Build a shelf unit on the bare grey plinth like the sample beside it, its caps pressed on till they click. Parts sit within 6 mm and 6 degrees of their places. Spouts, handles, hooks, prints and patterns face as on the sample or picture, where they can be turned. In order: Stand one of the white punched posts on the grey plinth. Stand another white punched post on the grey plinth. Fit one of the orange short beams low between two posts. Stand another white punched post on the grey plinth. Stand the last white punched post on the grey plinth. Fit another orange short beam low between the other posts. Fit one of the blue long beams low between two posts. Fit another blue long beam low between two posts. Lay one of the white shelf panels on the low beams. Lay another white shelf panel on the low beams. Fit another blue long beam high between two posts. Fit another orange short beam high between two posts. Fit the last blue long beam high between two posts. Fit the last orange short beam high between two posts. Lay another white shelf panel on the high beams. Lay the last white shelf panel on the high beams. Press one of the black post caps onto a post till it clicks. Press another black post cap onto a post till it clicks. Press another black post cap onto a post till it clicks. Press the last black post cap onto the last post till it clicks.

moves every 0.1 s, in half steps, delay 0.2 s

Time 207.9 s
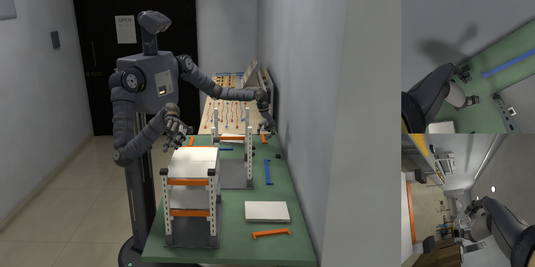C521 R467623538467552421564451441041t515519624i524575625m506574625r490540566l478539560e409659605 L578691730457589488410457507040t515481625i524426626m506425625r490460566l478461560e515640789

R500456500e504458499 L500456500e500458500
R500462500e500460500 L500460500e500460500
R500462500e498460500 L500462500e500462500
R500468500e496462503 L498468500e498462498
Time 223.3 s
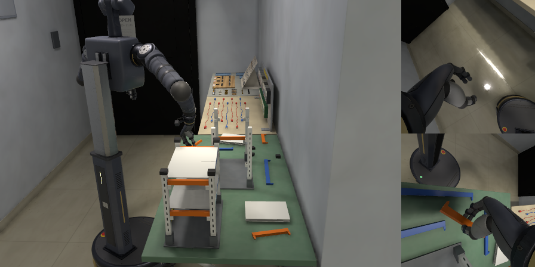C521 R477701719542589480439544566015t515531624i523561625m506560625r490542556l478542551e469602649 L364675893508589456485457411040t515481625i524426626m506425625r490460566l478461560e300625836

R537484429473530496500e484486486
R542484433473528496500e467506485
R548484434473526494500e453528487
R552486433471524495500e448546494
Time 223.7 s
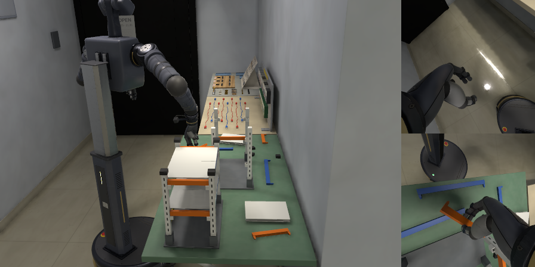C521 R484698701537581455456558568015t515531624i523561625m506560625r490542556l478542551e464598645 L364675893508589456485457411040t515481625i524426626m506425625r490460566l478461560e300625836

R559486436469524495500e460552504
R563486437469524495500e494534513
R569486440469522495500e527512516
R576486441468520493500
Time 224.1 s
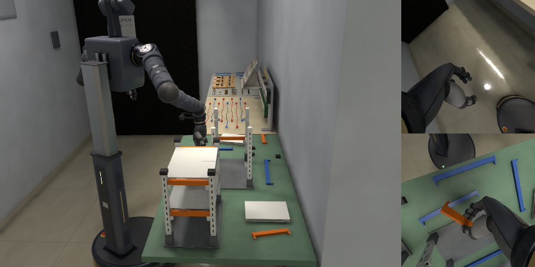C521 R497693684527566430472575560015t515531624i523561625m506560625r490542556l478542551e457607646 L364675893508589456485457411040t515481625i524426626m506425625r490460566l478461560e300625836

R572486444468520493500t500515495m499491496r500501499
R566488447467518493500
R561490450466518491500
R557490454466516491500
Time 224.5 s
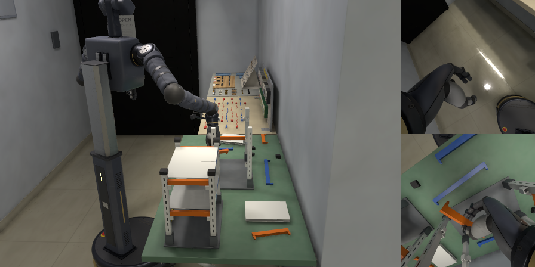C521 R510690672519549415482587546015t514531624i523561625m506560625r490543556l478542551e467607651 L365675893508589456485457411040t515481625i524426626m506425625r490460566l478461560e300625836

R552492459466516491500
R547494464466514491500e543512540
R538494472466512491500e535518541
R529496477468512491500e522528539
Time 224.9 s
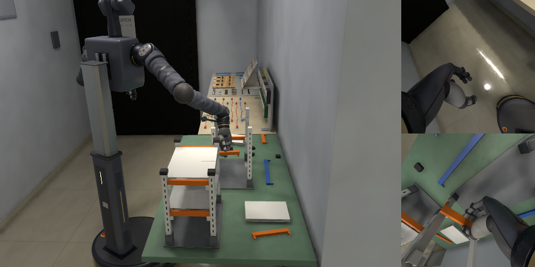C521 R522688662510525404493597524015t514530624i523561625m506560625r490543556l478542551e477609659 L364675893508589456485457411040t515481625i524426626m506425625r490460566l478461560e300625836

R518500485474510492500
R509504491481506495500
R503506491
R501506492
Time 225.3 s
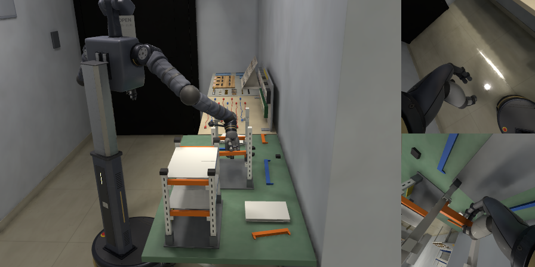C521 R527686657502501400500600501015t514531624i523561625m506560625r490543556l478542551e480615666 L365675893508589456485457411040t515481625i524426626m506425625r490460566l478461560e300625836

R499504494
hold
R500500500
hold
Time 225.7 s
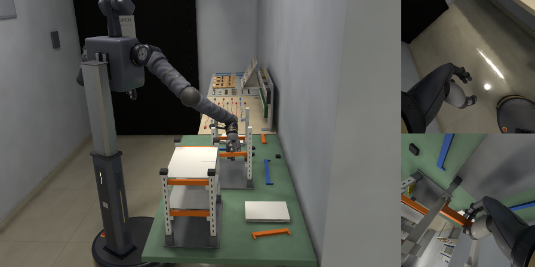C521 R528687656502501400500600501015t514531624i523561625m506560625r490543556l478542551e480616666 L364675893508589456485457411040t515481625i524426626m506425625r490460566l478461560e300625836

hold
R502498500500502500500
R506498497502502502500
R505498493505502503500
R502498489
R500498486
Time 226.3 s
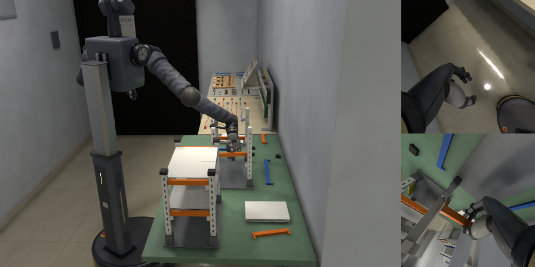C521 R528687656501502400499600502015t514531624i523561625m506560625r490543556l478542551e480615666 L364675893508589456485457411040t515481625i524426626m506425625r490460566l478461560e300625836

R499498484500498500500
R494498487t502515496
R489500492
R491500493500504500500
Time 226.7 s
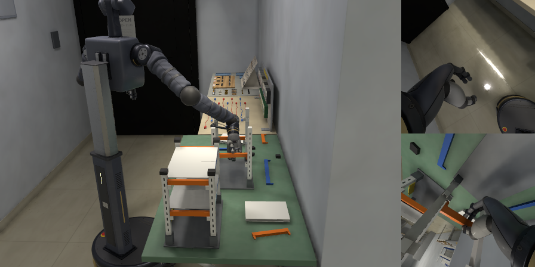C521 R528687652501503400498600503015t514531624i523561625m506560625r490543556l478542551e480614664 L365675893508589456485457411040t515481625i524426626m506425625r490460566l478461560e300625836

R494500491500508500500
R498500490500510500500
R500500490500512500500
R503500491500512500500
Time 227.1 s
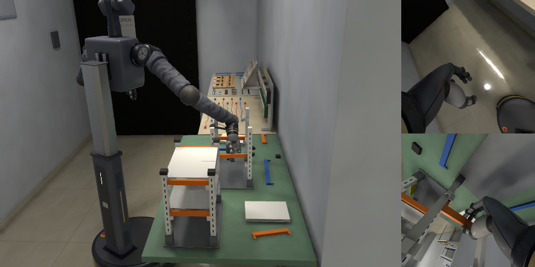C521 R527687651498503400499600503015t514530624i523560625m506560625r490543556l478542551e480614664 L365675893508589456485457411040t515481625i524426626m506425625r490460566l478461560e300625836

R505500493500512500500
R503506495
R504512497
R502514500
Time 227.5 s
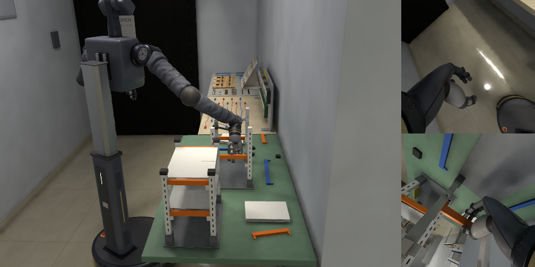C521 R527687649489503401499600503015t514530624i523560625m506560625r490543556l478542551e481616666 L364675893508589456485457411040t515481625i524426626m506425625r490460566l478461560e300625836

R500510500
hold
hold
hold
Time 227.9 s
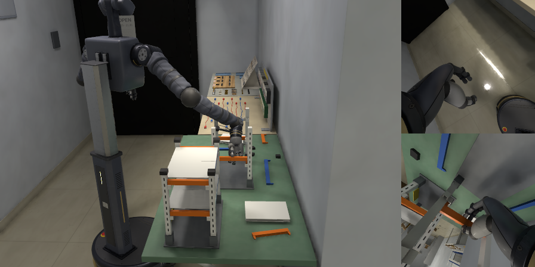C521 R527690649489503401499600503015t514530624i523560625m506560625r490543556l478542551e480617668 L365675893508589456485457411040t515481625i524426626m506425625r490460566l478461560e300625836

R500502500502502500500
R502506500
R502510500502502502500
R500512502502502502500
R500512502
